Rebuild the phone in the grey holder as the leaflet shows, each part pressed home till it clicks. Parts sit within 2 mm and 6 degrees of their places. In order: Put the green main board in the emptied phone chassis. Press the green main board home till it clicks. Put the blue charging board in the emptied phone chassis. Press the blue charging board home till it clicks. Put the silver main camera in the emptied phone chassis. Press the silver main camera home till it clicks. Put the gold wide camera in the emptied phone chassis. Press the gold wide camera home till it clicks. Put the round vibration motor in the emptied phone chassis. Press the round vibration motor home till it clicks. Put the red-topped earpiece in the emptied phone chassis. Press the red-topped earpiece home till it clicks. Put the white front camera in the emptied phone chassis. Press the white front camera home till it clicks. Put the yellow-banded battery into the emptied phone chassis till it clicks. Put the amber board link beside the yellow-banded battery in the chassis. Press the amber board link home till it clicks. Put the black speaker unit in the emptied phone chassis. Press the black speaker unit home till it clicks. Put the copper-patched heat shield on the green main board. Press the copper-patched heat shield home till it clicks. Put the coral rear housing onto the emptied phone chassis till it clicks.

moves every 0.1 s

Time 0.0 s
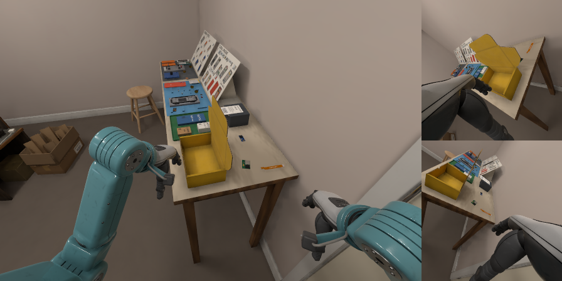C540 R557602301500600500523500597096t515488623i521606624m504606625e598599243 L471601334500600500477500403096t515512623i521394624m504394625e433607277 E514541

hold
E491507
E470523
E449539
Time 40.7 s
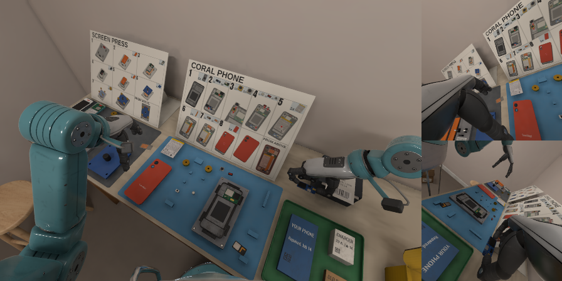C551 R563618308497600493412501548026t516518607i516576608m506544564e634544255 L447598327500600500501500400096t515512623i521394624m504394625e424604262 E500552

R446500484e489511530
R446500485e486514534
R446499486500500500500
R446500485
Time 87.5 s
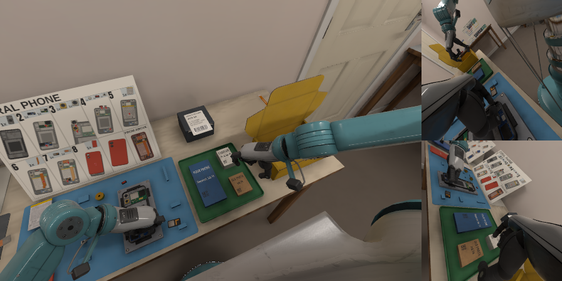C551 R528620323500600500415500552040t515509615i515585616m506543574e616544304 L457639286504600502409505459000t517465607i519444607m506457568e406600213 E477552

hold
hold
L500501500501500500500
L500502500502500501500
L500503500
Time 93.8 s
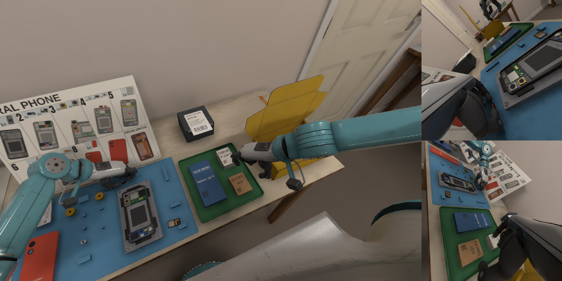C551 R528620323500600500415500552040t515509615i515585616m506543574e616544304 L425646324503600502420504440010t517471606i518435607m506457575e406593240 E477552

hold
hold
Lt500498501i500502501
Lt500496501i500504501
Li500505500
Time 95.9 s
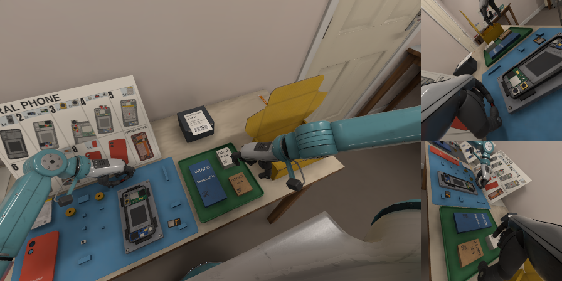C551 R528620323500600500415500552040t515509615i515585616m506543574e616544304 L426640323503600503418504443004t518467606i519440608m506456565e405592240 E477552

L512478491500508500500
L519484485500509500500
L526494480499510500500
L525505482499509500500
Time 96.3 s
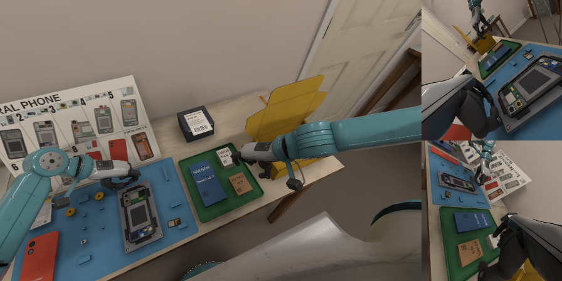C551 R528620323500600500415500552040t515509615i515585616m506543574e616544304 L435635317503600502411503454004t518467606i519440608m506455564e404592238 E477552

L516513489500507500500
L507514495500504499500
L502508498
hold
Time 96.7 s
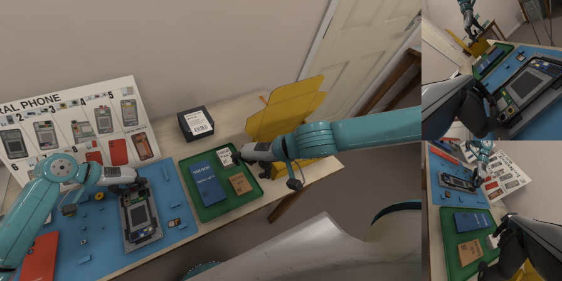C551 R528620323500600500415500552040t515509615i515585616m506543574e616544304 L438639315503600502409504458004t518467606i519440608m506455564e405594237 E477552

hold
hold
L499501500499501500500
L498502500499501499500
L498503500
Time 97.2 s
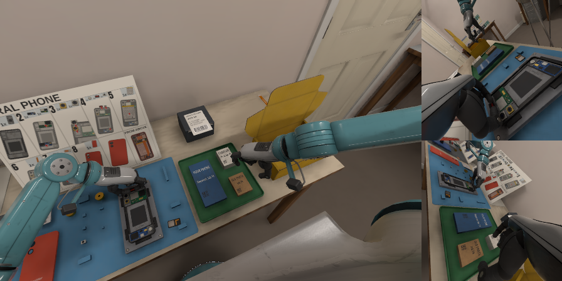C551 R528620323500600500415500552040t515509615i515585616m506543574e616544304 L437640315504600501409504459004t518467606i519440608m506455564e405594237 E477552

L499503500
L500503500
hold
L500501500
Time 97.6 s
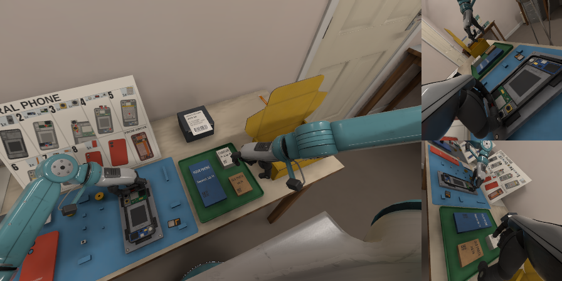C551 R528620323500600500415500552040t515509615i515585616m506543574e616544304 L437641315504600501409504459004t518467606i519440608m506455564e405594237 E477552

L500501500
hold
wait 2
L500500500499500500500t500497499i500503499m500500499
Lt500500499i500501500m500501500
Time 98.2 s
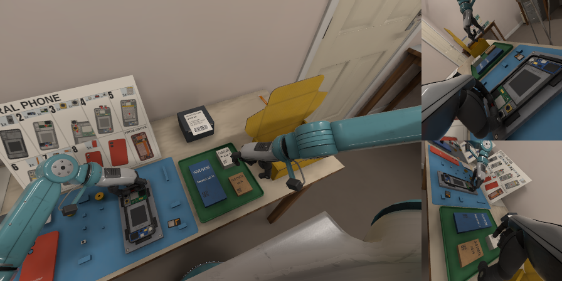C551 R528620323500600500415500552040t515509615i515585616m506543574e616544304 L437641314504600500409504459004t518467606i518440608m506455564e405594237 E477552

L500500501499500500500t500501500i500499500m500500501
L500499500t500502500i500498500m500500501
L500494500498500501500t500503501i500497500
L498490499495500503500t500505501i500495500m500500502
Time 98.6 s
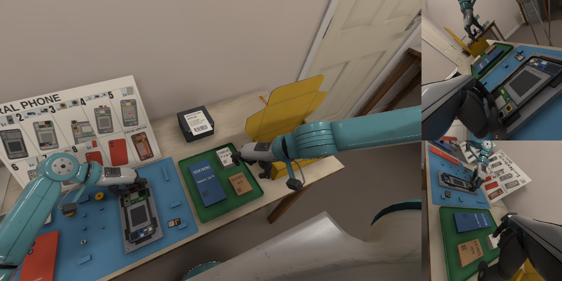C551 R528620323500600500415500552040t515509615i515585616m506543574e616544304 L437640314504600499409503459007t518469606i518439608m506456564e405594238 E477552

L492488497491500505500t499510500i499490500m500501505
L487489494489500507500t497513501i498486500m500501507
L484492493488499507500t497515506i497483506m500500506
L486496494490499506500t497512508i498487508m500500505
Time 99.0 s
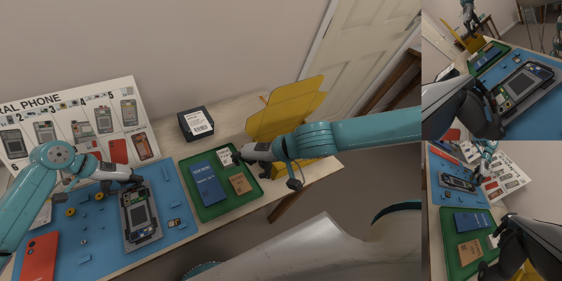C551 R528620323500600500415500552040t515509615i515585616m506543574e616544304 L432636312495599484409489459027t516482609i516424610m506457571e403590243 E477552

L491499496494500504500i499492507
Lt500504503
L499500500499500500500i500499501
L500500500t501501501
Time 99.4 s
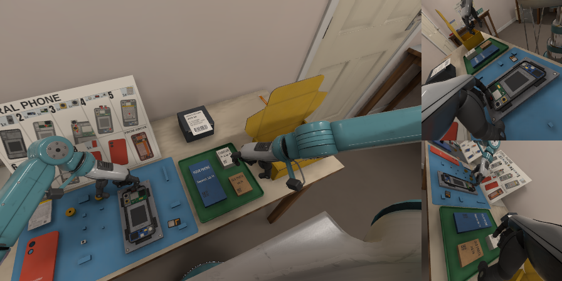C551 R528620323500600500415500552040t515509615i515585616m506543574e616544304 L430635311492597479410484460039t515490615i515416616m506457574e403588244 E477552

hold
L500502500
L499507499
L499511499
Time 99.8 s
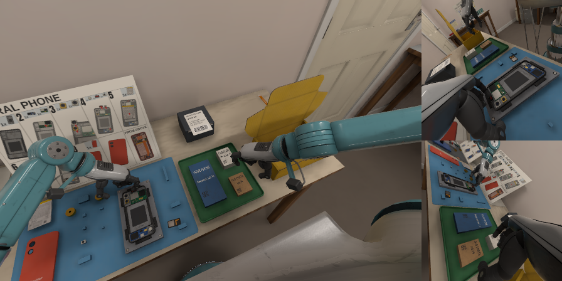C551 R528620323500600500415500552040t515509615i515585616m506543574e616544304 L430636310492597479410484460040t515491616i515416617m506457574e403588244 E477552

L499511499
L499511498
L498511497i499498501
L497510497i499497502
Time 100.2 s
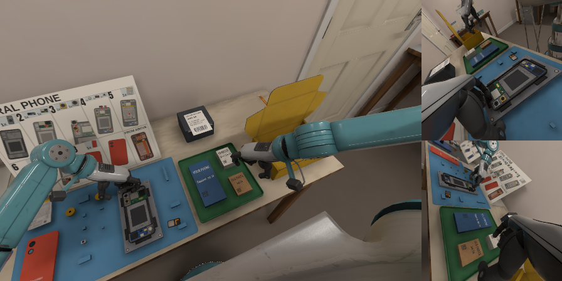C551 R528620323500600500415500552040t515509615i515585616m506543574e616544304 L430638311494598480410486460038t515491616i516418615m506457574e403589244 E477552

L497510497
Li499496503
Li499495503
hold
R498500500t500503496i500497496 L497507497498499502500i498494504
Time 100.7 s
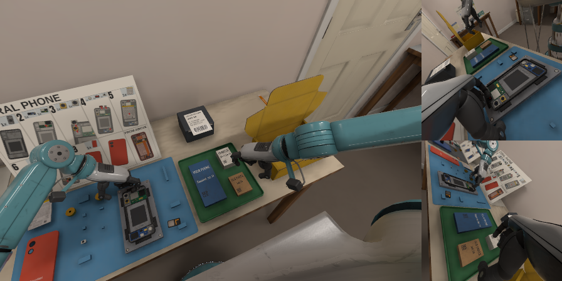C551 R528620323500600500415500552039t515509615i515585616m506543574e616544304 L430638311495598480410487459039t515491616i516418615m506457574e403589244 E477552

R491501498500499500500t501508491i501491491 L498496497499498501500
R482502495500498500500t502512492i502488492 L497483496501496500500i498494504
R472502491500495500500t502511495i502489496e478508524 L488476488502491500500i499496501
R464503486500492500500t501510498i501491499e470511530 L477475477503486500500i501502499
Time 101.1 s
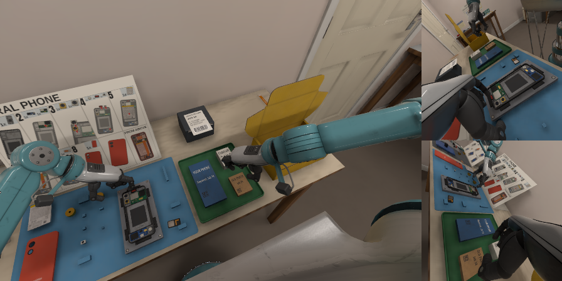C551 R520620319500600500412500547021t517522607i517571608m506543574e611546309 L427631307497598482414488451042t515491616i514412619m506457574e400589239 E477552

R457504484501490500500t501509499i501490500e462514533 L468481467504482500500i501504498
R452505482500489500500i501495500 L463487461504480499500i501503498
R450504482500488501500t501504500i501495500 L461491458504479499500
R450504481500488501500t500500501i500499499 L461493458504479500500
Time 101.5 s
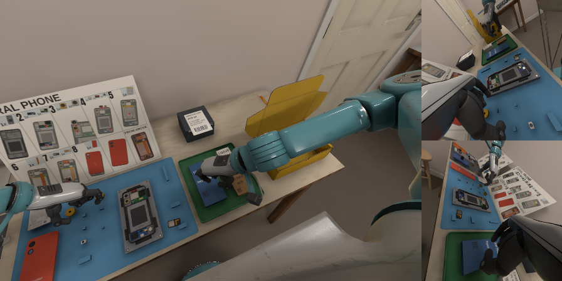C551 R500622312499600500405499532009t518529606i518564608m506543574e594553322 L412625291502599489432493427040t515491616i515415617m506457574e390587214 E477552

R451504481501488501500t499497500i500496499m500500499e448513522 L461493458504479501500
R451505481501488501500t500498500i500499500m500500501e446510518 L461493458504479501500e491474436
R450505482500488501500t500501499i500500501 L461493458504479501500e497470438
R450504482500488501500t500504499i500498499m499500500 L462494459504480501500e505473443
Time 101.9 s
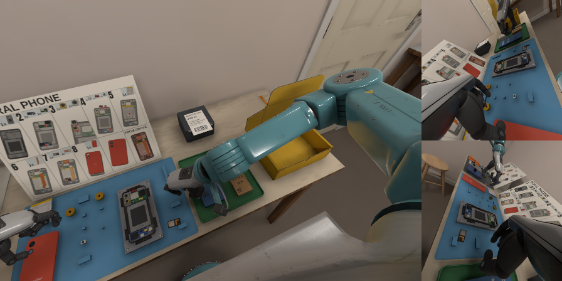C551 R479624304499600500401499516009t517528606i518563608m506543574e571557330 L396622274503600496457497410040t515491616i515415616m506457574e386576187 E477552

R450504481500488501500t500502500i499500500m499500500 L464494461503481502500e514483450
R451505481500488501500t500501500i500499500m500500499 L466495463502482502500
R451505482500488501500t501501501i500501501m500500501 L473496470502486502500
R450504482500488501500t500501500 L480498478501491502500
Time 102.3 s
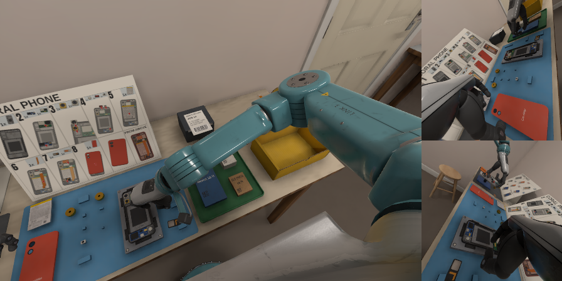C551 R458626296498600500400498498007t518531606i518562608m506543574e548559331 L383620260501600501478501402040t515491616i515415616m506457574e394572169 E477552

R450504482500488501500t500501500 L489500489
R450504482500488501500e449495488 L496501496
R451505482500488501500e449493484
R451504482500488501500e452494480
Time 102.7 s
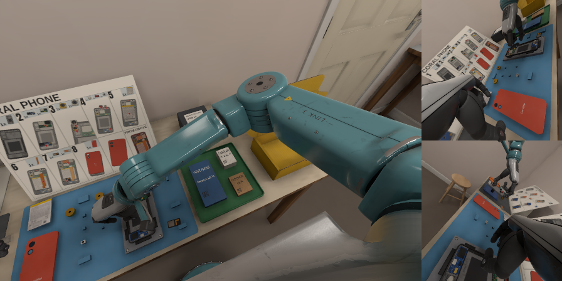C551 R438628288498600500402498480007t518531606i518563608m506543575e526557325 L382620258500600500480500402040t515491616i515415616m506457574e396572167 E477552

R450504482500488502500e457507474
R450504482500489502500e463520468
R454506483500489501500e467528462
R459507485500490501500e471528459
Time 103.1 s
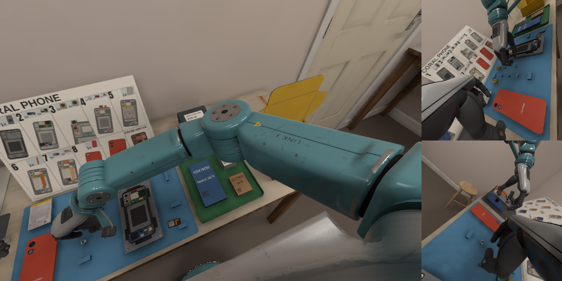C551 R417630280497600499407496464007t518531606i518563608m506543575e509563312 L382620258500600500480500402040t515491616i515415616m506457574e396572167 E477552

R472509489500493501500e479523465
R485511494500496500500e488517475
R494508499
hold
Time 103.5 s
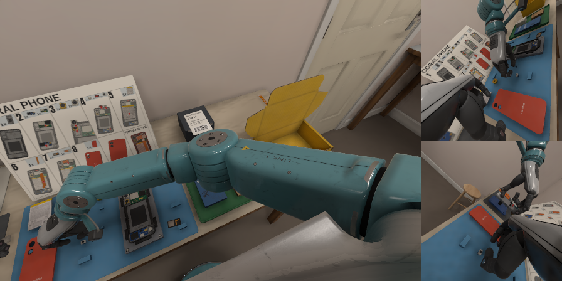C551 R411633278497600498409496459007t518531606i518563608m506543575e503570301 L382620258500600500480500402040t515491616i515415616m506457574e396572167 E477552

hold
hold
R500508500
R499516500
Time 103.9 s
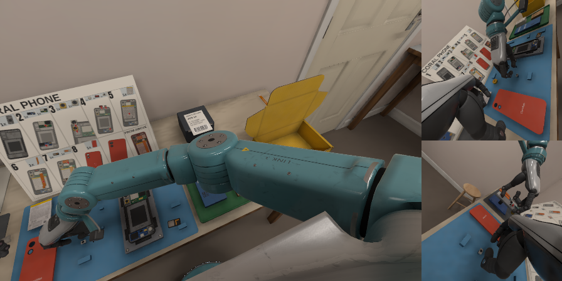C551 R411635278497600499409496460007t518531606i518563608m506543575e503571300 L382620258500600500480500402040t515491616i515415616m506457574e396572167 E477552

R499520500500499500500
R500519500
R501516500
R500511500
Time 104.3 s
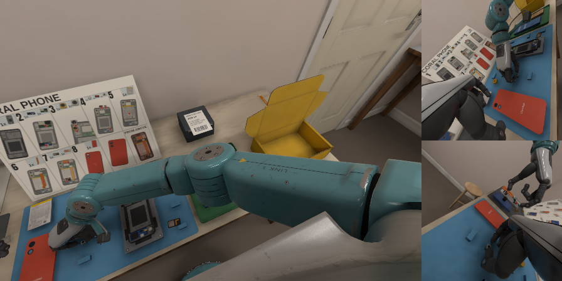C551 R411642278497600498409496459007t518531606i518563608m506543575e502574295 L382620258500600500480500402040t515491616i515415616m506457574e396572167 E477552

R500506500
hold
hold
Rt500502500i500497500
Rt500505500i500495500
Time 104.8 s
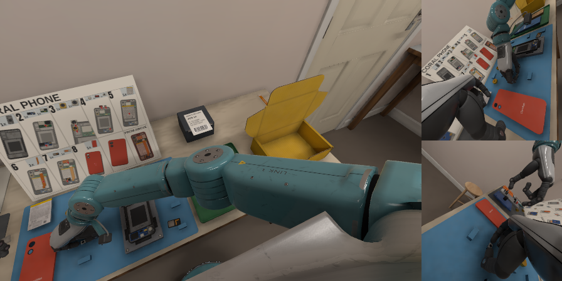C551 R411643278496600499409496459005t518532606i518561608m506543575e502575294 L382620258500600500480500402040t515491616i515415616m506457574e396572167 E477552

Ri500495500
Ri501494500
Rt500501500i500497499
Rt500499499m500500499
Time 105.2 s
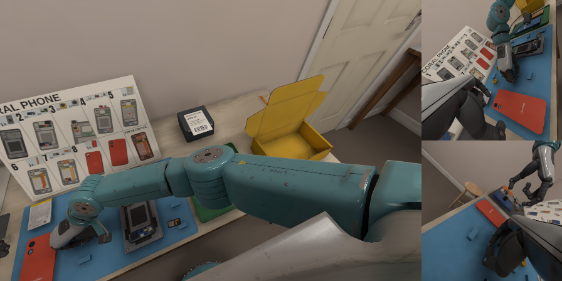C551 R411643278496600499409496459001t517535607i518558609m506543575e502575295 L382620258500600500480500402040t515491616i515415616m506457574e396572167 E477552

Rt501501498i501496497m500500497
Ri501497498
Rt501504498i501496498m500500497
Rm500500497
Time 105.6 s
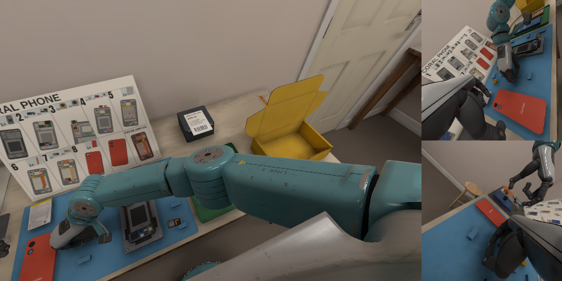C551 R411643278496600499409496459001t518534606i519557608m506543571e502575294 L382620258500600500480500402040t515491616i515415616m506457574e396572167 E477552

Rt500505498i500495498m500500497
Rt500506498m500500497
Ri501494497m500500497
hold
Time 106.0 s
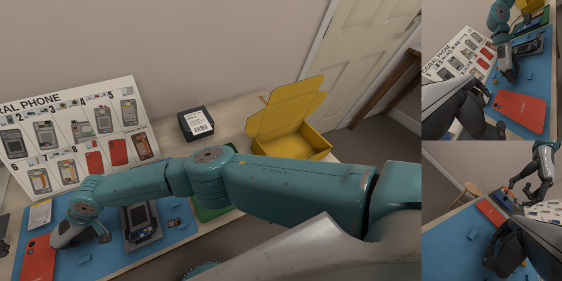C551 R411643278496600499409496459001t518534606i518557608m506543567e502575295 L382620258500600500480500402040t515491616i515415616m506457574e396572167 E477552

R500498500m500500497
R500494501
R502489503t501506497m500500497
R504485506
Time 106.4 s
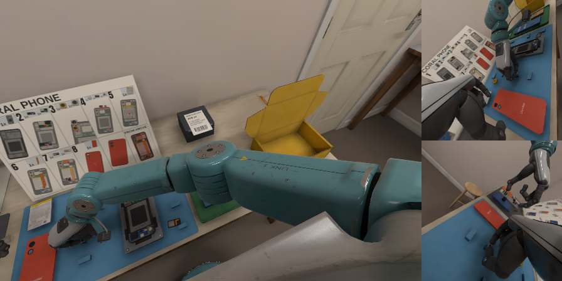C551 R412640279496600499409496459001t518534607i519557608m506543564e503574297 L382620258500600500480500402040t515491616i515415616m506457574e396572167 E477552

R509484511
R514486518m500502499
R519489524
R523493529
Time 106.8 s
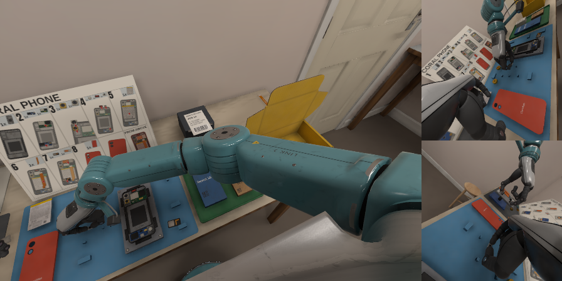C551 R418635287496600499409496459002t518534607i519557608m506545563e509572306 L382620258500600500480500402040t515491616i515415616m506457574e396572167 E477552

R527496533499500500500e528497526
R530498537
R531500539
R532501539
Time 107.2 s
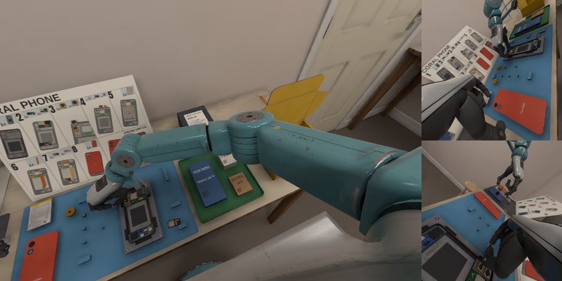C551 R430634302496600498409495459002t518534607i519557608m506545563e521572316 L382620258500600500480500402040t515491616i515415616m506457574e396572167 E477552

R531503538
R529506535
R522510527
R513512517
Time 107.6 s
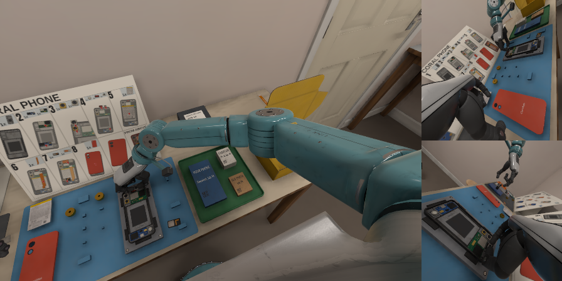C551 R441637316496600498409495459002t518534607i519557608m506545563e532573320 L382620258500600500480500402040t515491616i515415616m506457574e396572167 E477552

R506511508
hold
hold
R500500500
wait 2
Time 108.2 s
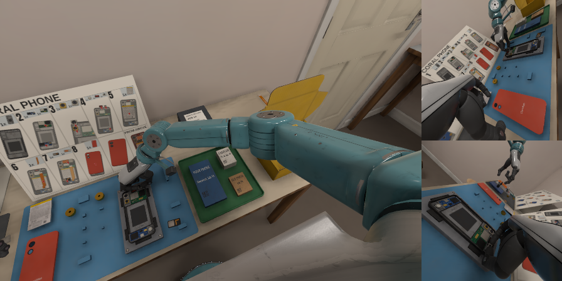C551 R442639317496600498409496459002t518534607i519557608m506545563e532574320 L382620258500600500480500402040t515491616i515415616m506457574e396572167 E477552

R499501500499499500500
R498501500498499500500
R498502500
R499503501
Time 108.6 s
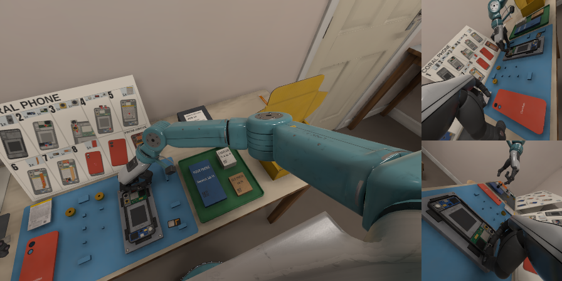C551 R441640317496600496409495458002t518534607i519557608m506545563e531575319 L382620258500600500480500402040t515491616i515415616m506457574e396572167 E477552

R500503501
hold
R500501500
hold
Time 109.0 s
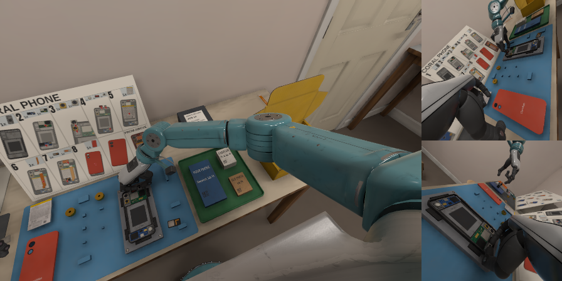C551 R441640317496600496409495458002t518534606i519557608m506545563e531575319 L382620258500600500480500402040t515491616i515415616m506457574e396572167 E477552

hold
R500501500499500499500t500503499i500497499
R500501500498500499500t500500501i500499500
Rt500499500i500501500
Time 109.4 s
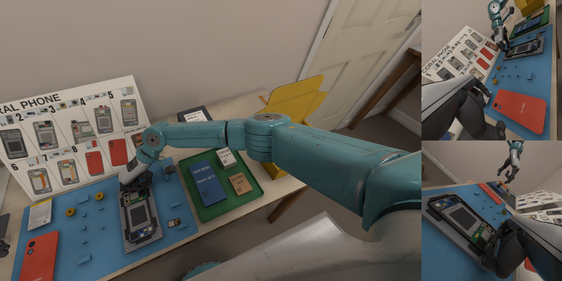C551 R441640317497600495409495458002t518534606i518557608m506545563e530575318 L382620258500600500480500402040t515491616i515415616m506457574e396572167 E477552

R500500500t500498500i500502500
R500496501499500497500t500497500i500503499
R502490501499500494500t500496501i500503500
R508487503499501491500t500492501i499509500m500499504e496483508
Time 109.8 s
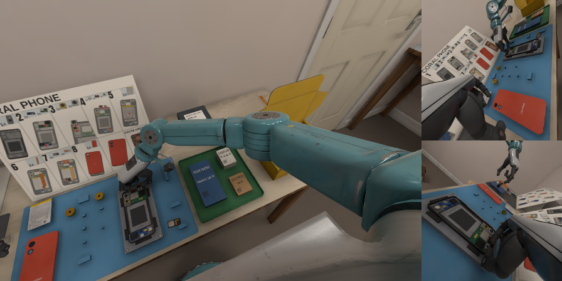C551 R442638317501600494409498458006t518532606i518560608m506545563e529573319 L382620258500600500480500402040t515491616i515415616m506457574e396572167 E477552

R515488505498501488500t498489499i498514500m500498507
R518492507498500487500t497484502i497517500m500498507
R517497506498500488500t497483510i498518508m500500507
R510499504499500492500t499488509i499512508m500500505
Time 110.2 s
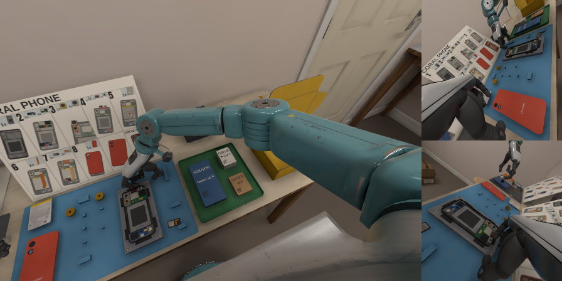C551 R449635320518598492410513459030t516516610i516578610m506543571e528568322 L382620258500600500480500402040t515491616i515415616m506457574e396572167 E477552

Rt499494505
Rt499498501i500501502
hold
Rt501500500
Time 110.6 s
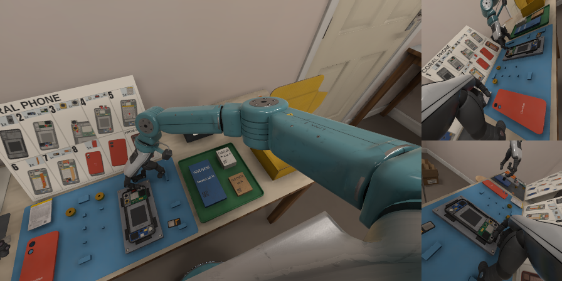C551 R450635320521597491410516459040t514509615i515584617m506543574e527567322 L382620258500600500480500402040t515491616i515415616m506457574e396572167 E477552

R501502500t501500500
R502507499
R503510499
R502511499
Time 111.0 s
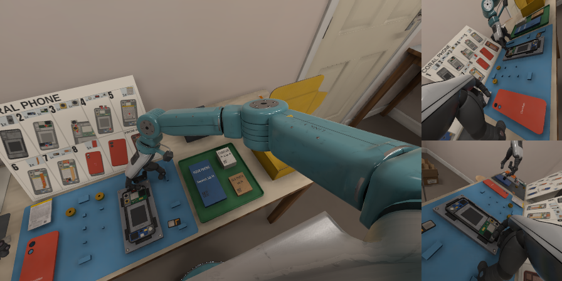C551 R450637320520597491410515459039t515509615i515583616m506543574e528568321 L382620258500600500480500402040t515491616i515415616m506457574e396572167 E477552

R503512499
R504512499i500502501
Ri500504502
hold
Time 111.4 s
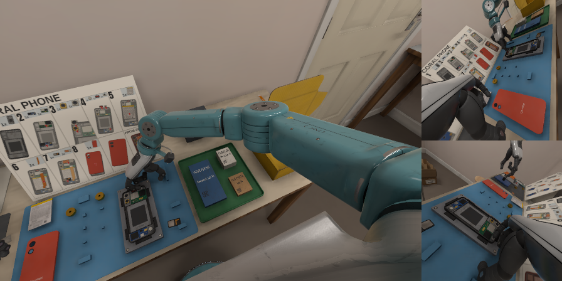C551 R450638320518598491410513459038t515509615i515582614m506543574e528569321 L382620258500600500480500402040t515491616i515415616m506457574e396572167 E477552

R504510500i500505503
hold
Ri499506503
Ri499507504
Lt500502502i501497503m500500505
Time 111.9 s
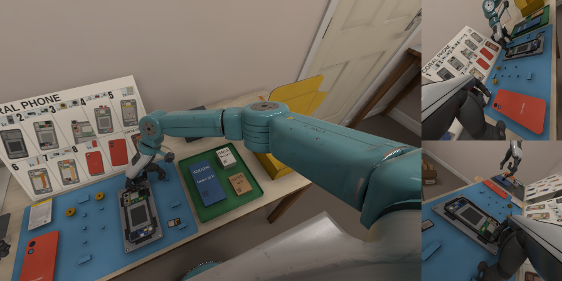C551 R449638320518598491410513459038t515509615i515581615m506543574e528569321 L381620258500600500480500402040t515491616i515415617m506457574e396572168 E477552

Ri499508504 Lt501508506i502490507m499498521
Ri499509503 Lt500515508i504487508m498478542
Lt496517505i505486505m498445545
Ri499510503 Lt500512502i504492502m499446530
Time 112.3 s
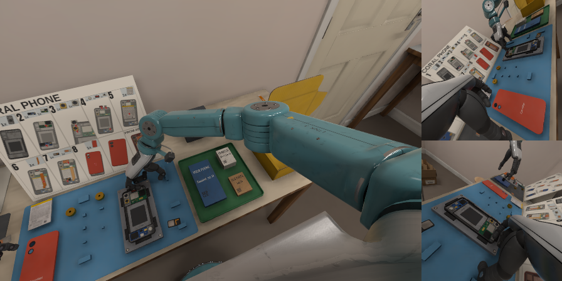C551 R449638320518598490410512459038t515509615i515582616m506543574e528569321 L381620258500600500480500402081t513507624i519398625m504424623e396572168 E477552

Lt501507499i503494499m500458509
Ri499511503 Lm500481500
hold
R504512499i499512502 Lt500501500
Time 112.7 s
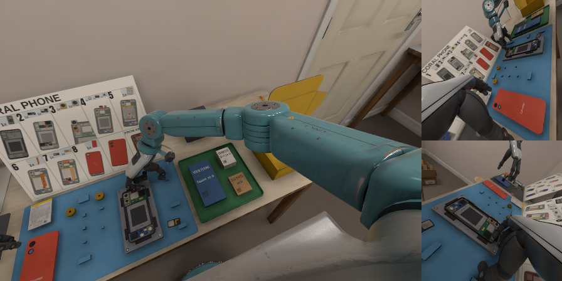C551 R449637320518598490410512459038t515509615i515582616m506543574e528569321 L381620258500600500480500402096t516512623i521395624m504394625e396572168 E477552

Li500499500
Ri499512502
R503508499i499512502 L499501503500499500500t500490502i500509502m500503500
R502495500501501497500 L497503511500497500500t500488502i500516502m500509500
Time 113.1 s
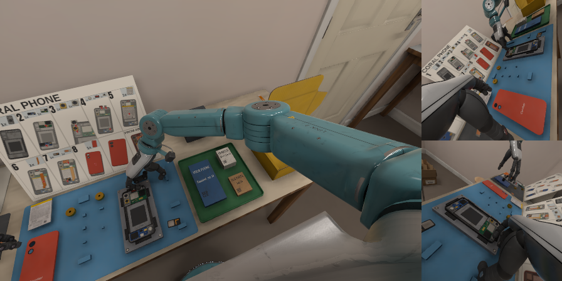C551 R450637320518598491410513459040t515509615i515584617m506543574e529569321 L381620259500600500481500402095t515508624i521399625m504396625e396572168 E477552

R505483501502504497500i499512502 L494504521500494500500t500488501i500515501m500512500
R516476501502509499500i499506500 L491506531500487499500t500490500i500509500m500512500
R532477501502513501500i501493499 L490508539500480500500t500498500m500505500
R545482502502516503500i501490498 L488510546500474500500t499497500m500505500
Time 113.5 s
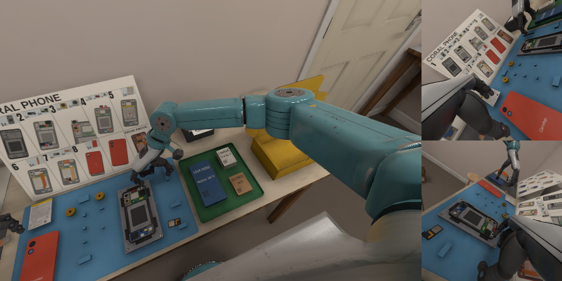C551 R459628320516598491405514473043t515509615i515590618m506543574e540565327 L378623272500600499503499400073t516498625i521411626m504408625e391574176 E477552

R551487502503518503500e566489511 L487510550501472500500t500499500i500501500m500501500e501532546
R554490501503518502500i500496499 L487510550501473500500t500502500i500499500
R554491500502518502500 L489509546501476501500t500501500i500499500
R554492500502518503500 L492506536501483501500t500496500i500503500m500502500
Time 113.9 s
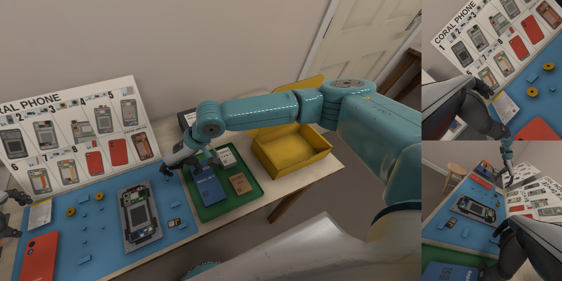C551 R481624321510599492400510500040t515509615i515584616m506543574e568561329 L372627292501600500538500407073t515498625i521411626m504409625e392587196 E477552

R554493500503518502500 L495505524501489501500t500489500i500507500m500504500
R554493500504519502500 L497503511t500487500i500509500m500505500
R554493501504519501500 Lt500501500i500498500m500501500
R554493501503518501500 L500500500
